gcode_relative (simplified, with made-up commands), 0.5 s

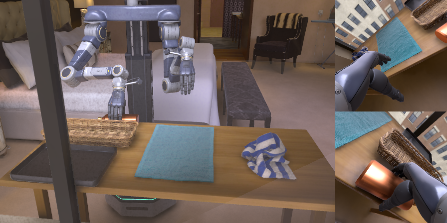R 458 -14 32, 0 0 -100, 100 -1 0, 96, tips 15 -8 124, 21 105 123, 4 101 125, -12 102 122, -28 101 104. L 363 293 163, 0 0 -100, -100 0 0, 96, tips 15 12 123, 21 -106 124, 4 -106 125, -13 -107 122, -28 -104 102. Base. Camera 1848 302 617, -93 -6 -36, -6 100 -1

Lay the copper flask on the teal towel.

T1 G91 G1 X0.0 Y0.0 Z0.0 A0.0 B0.0 C0.0 S77.2
T1 M100 (thumb) 0.7 9.7 0.5
T1 M100 (index) 0.0 -8.9 2.5
T1 M100 (middle) -0.4 -7.2 0.6
T1 M100 (ring) 0.1 -10.2 -0.1
T1 M100 (little) 0.0 -2.4 0.9
